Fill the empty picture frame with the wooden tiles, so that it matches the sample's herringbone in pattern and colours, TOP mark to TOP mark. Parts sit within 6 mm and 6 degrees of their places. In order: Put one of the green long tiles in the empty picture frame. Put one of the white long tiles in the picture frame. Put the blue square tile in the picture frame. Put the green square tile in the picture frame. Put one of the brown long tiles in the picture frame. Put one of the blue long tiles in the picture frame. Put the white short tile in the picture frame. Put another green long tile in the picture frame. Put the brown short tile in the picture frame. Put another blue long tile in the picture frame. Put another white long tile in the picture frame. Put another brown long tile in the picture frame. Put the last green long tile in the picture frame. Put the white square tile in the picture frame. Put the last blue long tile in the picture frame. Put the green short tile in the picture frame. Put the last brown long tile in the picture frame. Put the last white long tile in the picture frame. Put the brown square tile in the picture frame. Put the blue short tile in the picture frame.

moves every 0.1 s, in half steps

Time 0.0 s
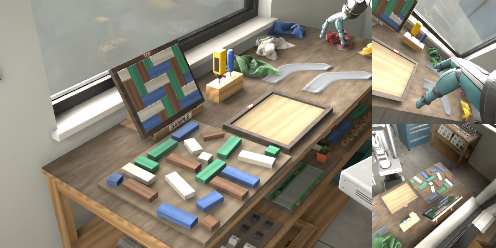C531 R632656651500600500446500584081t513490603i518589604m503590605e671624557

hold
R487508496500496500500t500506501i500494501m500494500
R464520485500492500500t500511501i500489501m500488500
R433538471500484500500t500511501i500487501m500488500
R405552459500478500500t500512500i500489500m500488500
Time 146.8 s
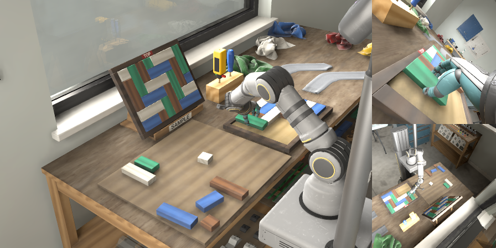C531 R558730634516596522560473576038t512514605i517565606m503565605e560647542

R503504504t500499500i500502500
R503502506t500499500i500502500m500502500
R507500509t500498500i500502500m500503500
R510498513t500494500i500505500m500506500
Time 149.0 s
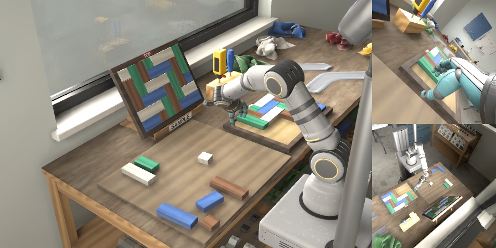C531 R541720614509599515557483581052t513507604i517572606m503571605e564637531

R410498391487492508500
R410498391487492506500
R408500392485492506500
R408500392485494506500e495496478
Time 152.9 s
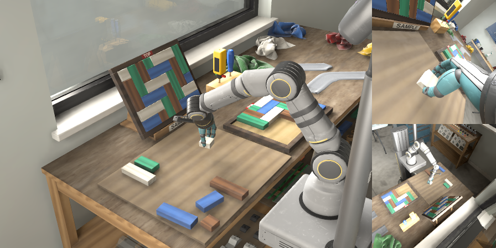C531 R513718583500600500540500591036t513515605i518564605m503564605e563634522

R542482601502452498500
R547494605502448498500
R546498599502446500500
R547498594502446500500
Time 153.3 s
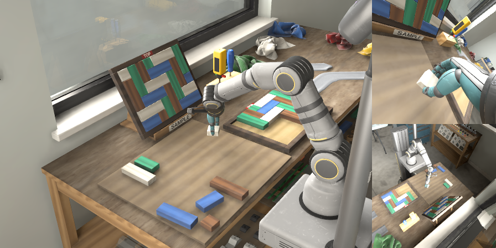C531 R520717599501600500514499599036t513515605i518564605m503564605e569633526

R546498586502446502500
R548498582502446502500
R547500576502446502500
R548498572504446499500
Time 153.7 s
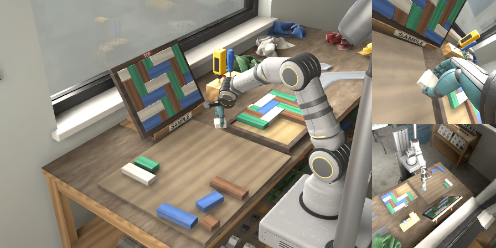C531 R527717612500600501485499599036t513515605i518564605m503564605e574632531

R548498568504446499500
R549498564502446500500
R549498560502446502500
R550498556502446502500
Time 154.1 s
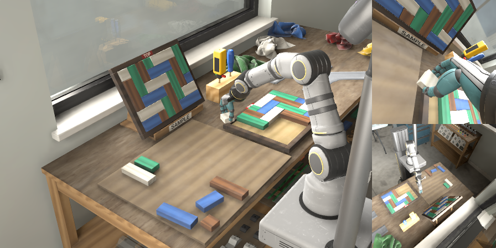C531 R534717621500600502457499590036t513515605i518564605m503564605e583633539

R550496554502446502500
R550498552502446502500
R550500552502446502500
R547506548502448502500
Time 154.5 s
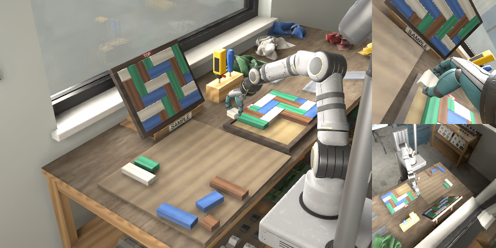C531 R542718629499600502433498574036t513515605i518564605m503564605e598638549

R540524539502458502500
R528542526502472502500
R516540514500484502500
R505526507t500514497
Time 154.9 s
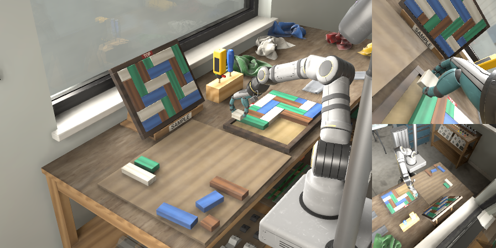C531 R546723633498600503422497562036t513515605i518564605m503564605e607646556

hold
R500504500
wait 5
R498500500
hold
hold
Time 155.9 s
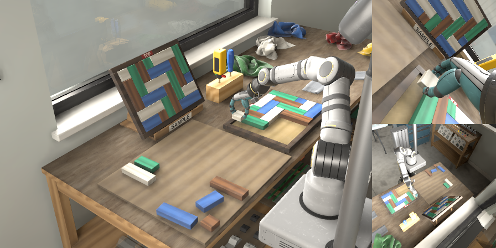C531 R546724633498600503422497562036t513516604i518564605m503564605e608647557

hold
R498514500
R498530500
R496540501
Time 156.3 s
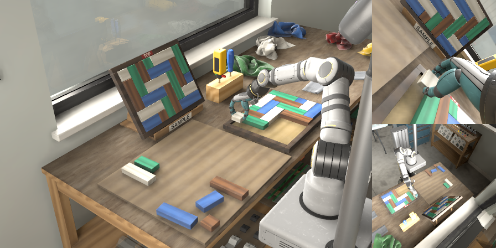C531 R546726633498600503422497562036t513516604i518564605m503564605e607648558

R498538500
R498528500
R500522500t500510498i500494499m500496499
R500514500t500503500i500498500m500498500
